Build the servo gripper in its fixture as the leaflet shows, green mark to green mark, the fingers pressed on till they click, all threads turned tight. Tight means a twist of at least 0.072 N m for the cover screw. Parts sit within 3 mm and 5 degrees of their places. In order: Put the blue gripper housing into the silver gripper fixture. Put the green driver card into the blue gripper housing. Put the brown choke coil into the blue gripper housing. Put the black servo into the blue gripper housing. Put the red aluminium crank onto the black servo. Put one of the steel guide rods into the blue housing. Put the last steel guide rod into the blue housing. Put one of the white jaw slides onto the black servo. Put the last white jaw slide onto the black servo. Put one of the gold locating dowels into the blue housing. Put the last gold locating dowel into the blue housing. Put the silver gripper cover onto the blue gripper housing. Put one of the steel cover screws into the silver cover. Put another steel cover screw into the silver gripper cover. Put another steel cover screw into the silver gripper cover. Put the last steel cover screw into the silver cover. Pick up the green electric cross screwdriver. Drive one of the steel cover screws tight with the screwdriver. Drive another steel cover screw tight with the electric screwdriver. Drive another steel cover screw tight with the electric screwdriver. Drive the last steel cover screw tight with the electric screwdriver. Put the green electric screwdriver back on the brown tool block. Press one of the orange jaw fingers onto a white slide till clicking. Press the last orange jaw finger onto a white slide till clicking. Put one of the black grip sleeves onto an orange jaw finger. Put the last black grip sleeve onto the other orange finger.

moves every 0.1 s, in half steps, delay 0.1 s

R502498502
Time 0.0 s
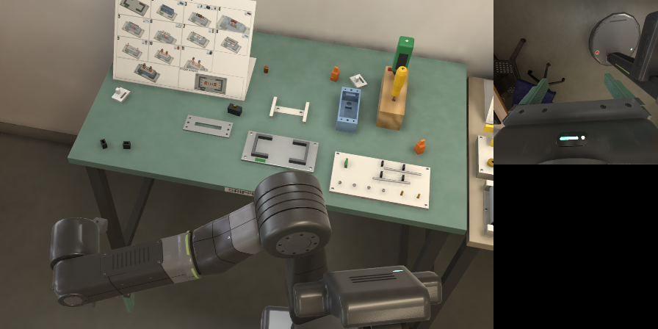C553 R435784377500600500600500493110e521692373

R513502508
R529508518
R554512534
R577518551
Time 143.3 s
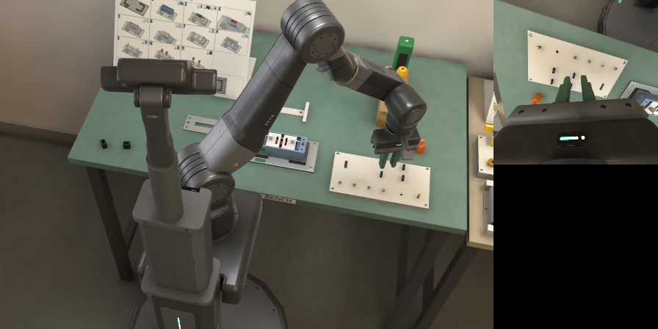C553 R606833498500600500402500480020e540710488

R602522454500478500500
R577542464500484498500
R547556476500490498500
R521550491
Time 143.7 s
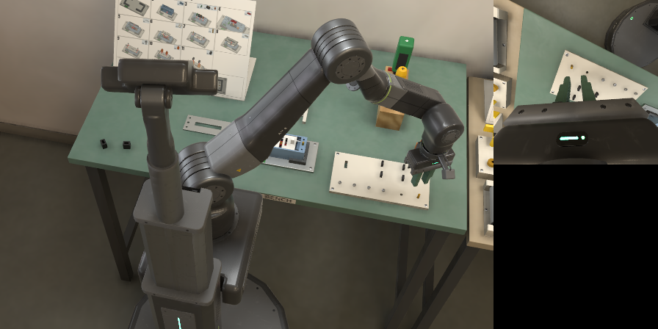C553 R623842490500600500405500468020e554721486

R506536497
R500518498
hold
hold
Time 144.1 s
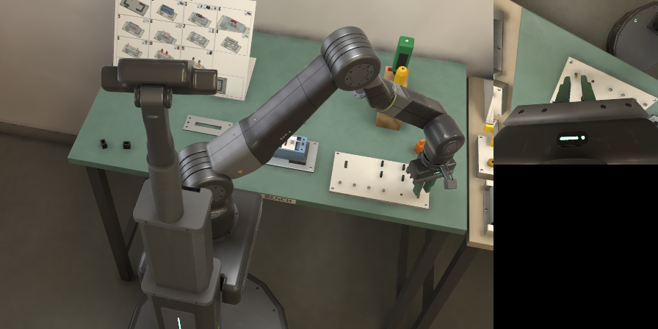C553 R624847489500600500405500468020e557724487

hold
hold
R498498500
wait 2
R498512500
R498524500
R498528498
R496522499
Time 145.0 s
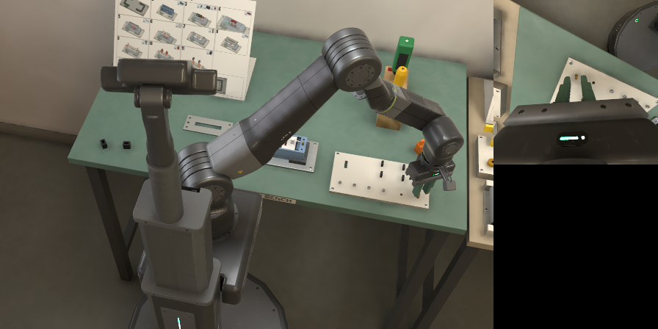C553 R624850489500600500405500468020e559726487

R498512498
R498502500
hold
hold
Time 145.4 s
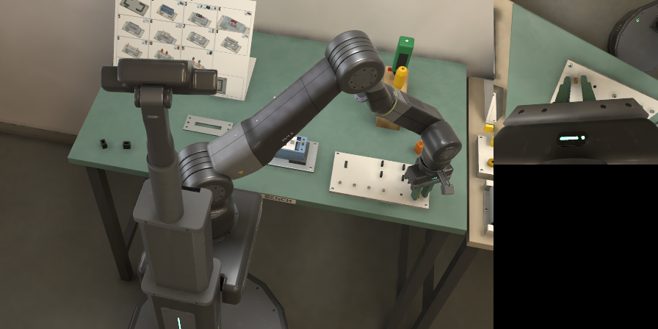C553 R624852489500600500405500468020e559727487

hold
R498498500500500500480
hold
hold
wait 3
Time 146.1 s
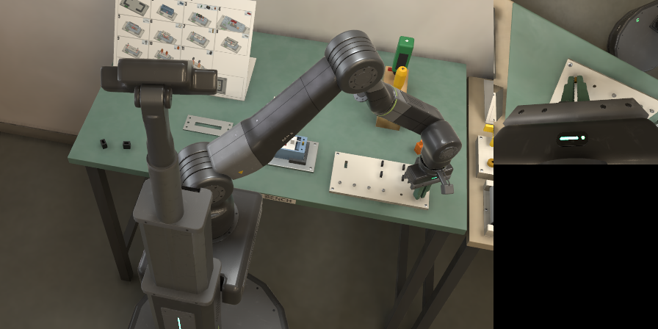C553 R624852489500600500405500468005e559727488

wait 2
R498496498
R498484498
R498466500
R496438501
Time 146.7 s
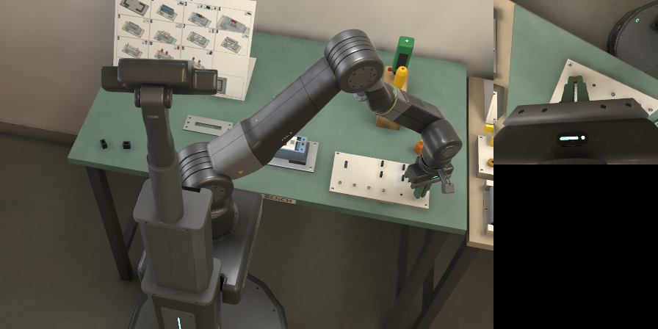C553 R624849489500600500405500468005e558725487

R490418502500498500500
R463406512500490500500
R435410524500482500500
R405438537498474500500
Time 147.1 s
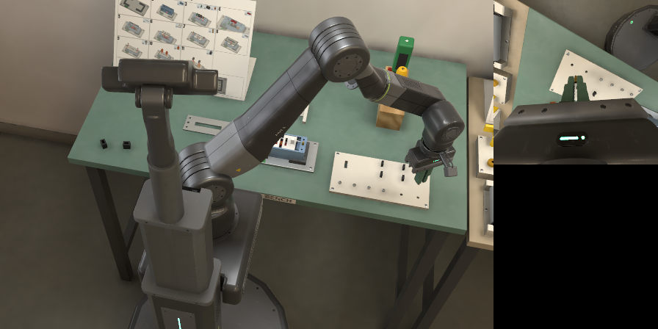C553 R617831492501600500408501461005e545713486

R385470542498470500500
R378492546500466500500
R378498546500466502500
R378500546500466502500
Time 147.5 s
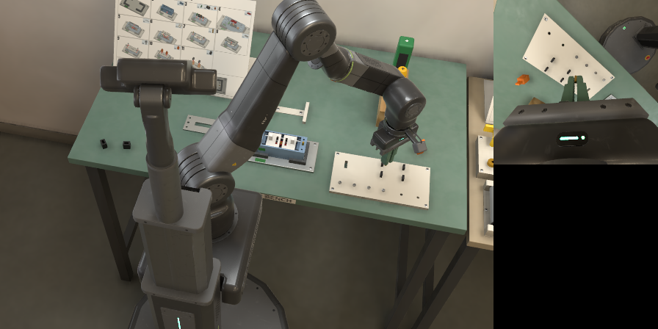C553 R592827502501600500420500440005e527702488

R376500546500466502500
R376498546500468502500
R376498546502468502500
R376500546502466500500
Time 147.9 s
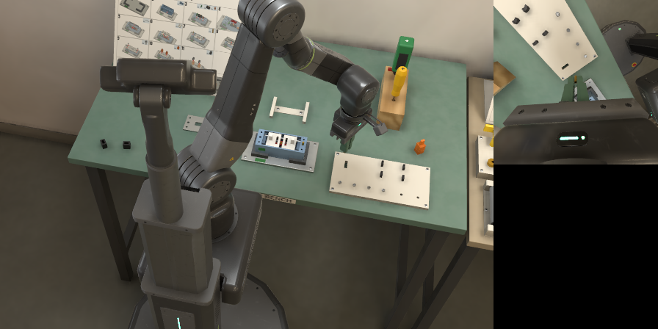C553 R565827512501600500437500423005e511696490

R376500548500466500500
R376500548500466502500
R378500548500466502500
R378504548500466502500
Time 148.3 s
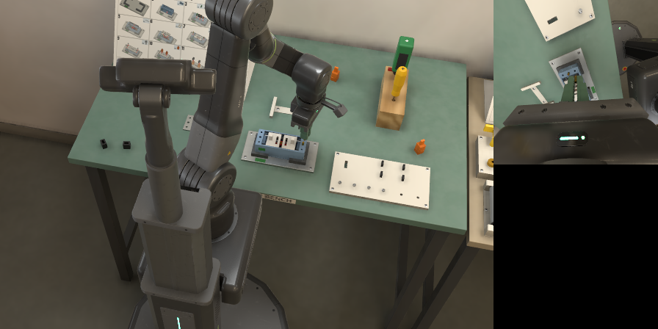C553 R539827522501600499458500409005e497693489

R382510545500468502500
R399526538502474502500
R424540530502480502500
R458542519501488504500
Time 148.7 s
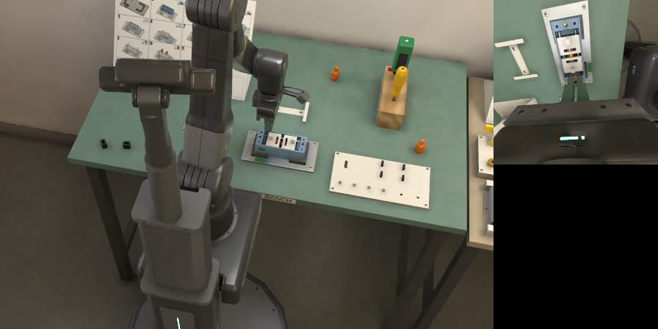C553 R518832530501600500478500403005e489693494

R483536507
R496520503
R500506500
hold
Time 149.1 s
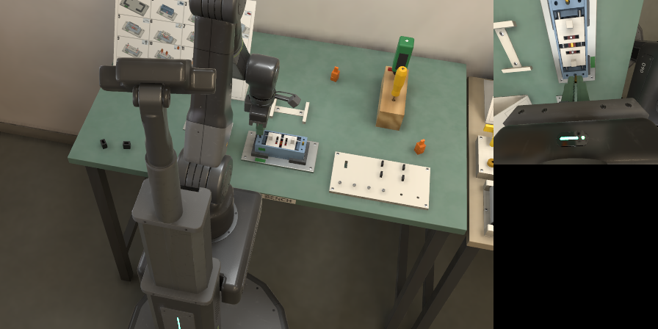C553 R516837531500600500479500402005e490695500

hold
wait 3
R500506500
R500512502
R500516502
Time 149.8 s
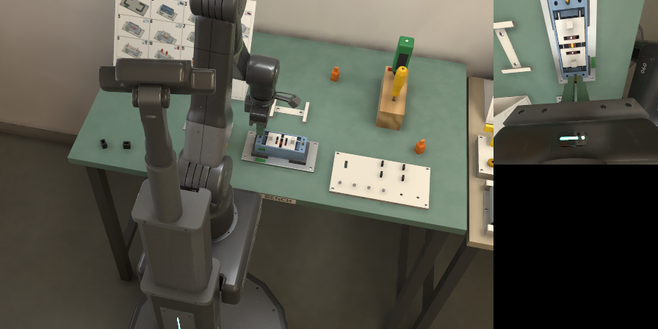C553 R516839532500600500479500402005e491696502

R500518500
R498520498
R500518498502500500500
R500510498
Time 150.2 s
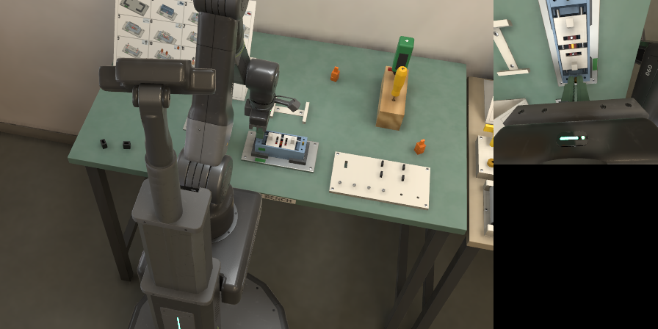C553 R516843532500600500479500402005e492698507

hold
hold
R500500498500500500510
R500500498500500500508
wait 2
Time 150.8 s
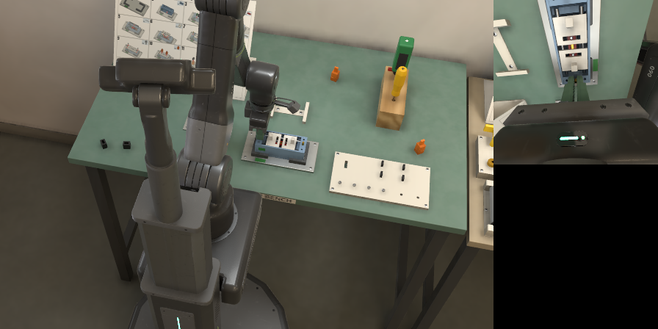C553 R516843532500600501479501402008e492698507

hold
hold
R498494500
R498484500
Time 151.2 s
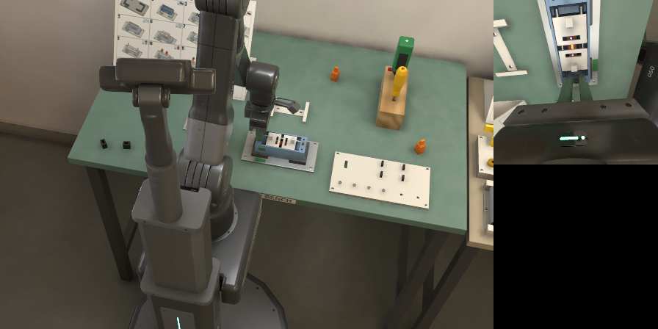C553 R516843532500600500479500402013e492698507

R500476500
R500476498
R500484498
hold
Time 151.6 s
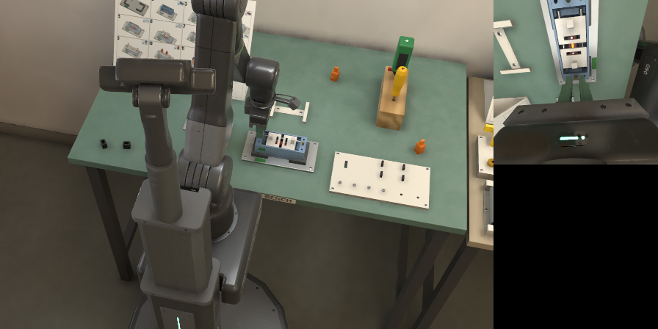C553 R516839532500600501479501402013e491696502

hold
hold
R481504509500500500540
R460512518500500500540
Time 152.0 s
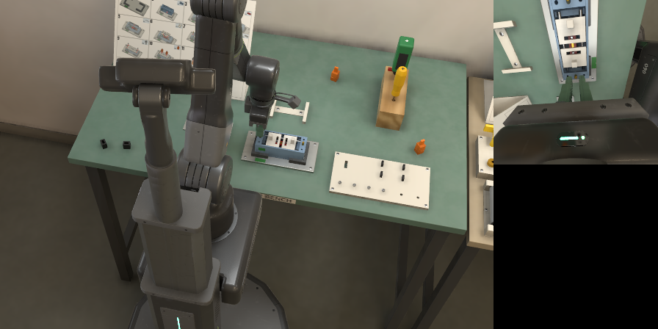C553 R515839532500600501479501402013e490696502

R432522533500500498540
R412530544500500500540
R397532551500500500540
R395534551500500500538
